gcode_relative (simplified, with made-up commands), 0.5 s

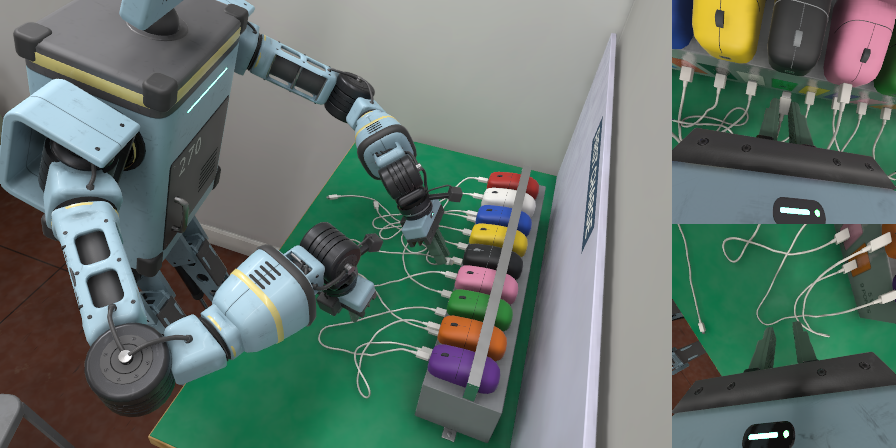R 445 -195 151, 10 28 -95, 94 -33 0, 25. L 601 46 99, 54 -8 -84, -16 -99 -1, 14. Base. Camera 555 -798 917, -16 72 -67, 97 24 3

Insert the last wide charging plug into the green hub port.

T1 G91 G1 X-52.8 Y-19.2 Z-8.4 A2.2 B-0.5 C13.6 S25.4
T2 G91 G1 X5.9 Y1.4 Z-41.4 A0.0 B0.2 C0.3 S0.0
